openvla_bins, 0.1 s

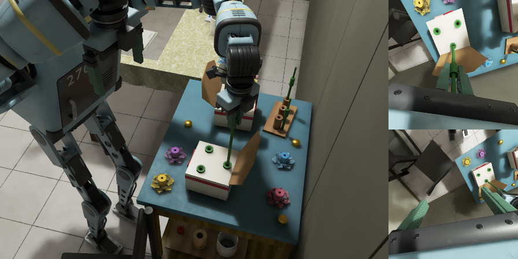R -152 -116 769, -1 67 74, 54 -62 57, 110. L 111 -20 1048, -2 68 74, 77 -46 44, 15. Base. Camera 1055, 1 -67 -74

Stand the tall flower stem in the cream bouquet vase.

128 128 128 128 128 128 255 128 133 133 128 128 128 29 128 128 128
